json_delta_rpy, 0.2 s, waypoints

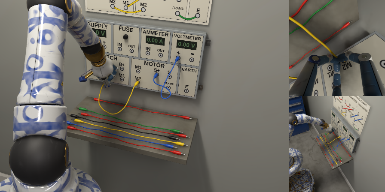R 681 133 957, 58 1 -81, 74 42 53, 0, tips 0 -1 133, 11 4 132, -9 6 132. Base. Camera -290 -312 1456, 85 25 -47, 30 -95 5

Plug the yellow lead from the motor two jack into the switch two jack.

{"arm": {"position": {"x": 3.2, "y": 0.6, "z": -0.2}, "thumb": {"thumb_x": 0.0, "thumb_y": -5.0, "thumb_z": -1.0}, "index": {"index_x": -1.0, "index_y": 1.0, "index_z": -1.0}, "middle": {"middle_x": 0.0, "middle_y": 0.0, "middle_z": -2.0}}, "base": {"forward": 0.1, "left": 0.0, "turn_left": 0.0}}
